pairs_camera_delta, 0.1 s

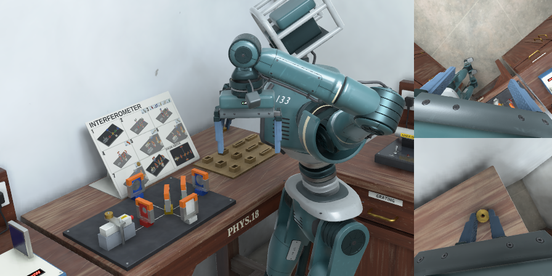R 78 -48 2607, -13 76 64, 84 -26 47, 24. L 90 18 1235, 7 93 37, -99 1 15, 110. Base. Camera 1824, -7 -92 -38

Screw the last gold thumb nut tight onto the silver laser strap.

R: position x=-6 y=-13 z=-20 rotation rx=-0.1 ry=-1.6 rz=-0.1 grip=-24 | L: position x=+0 y=+0 z=+0
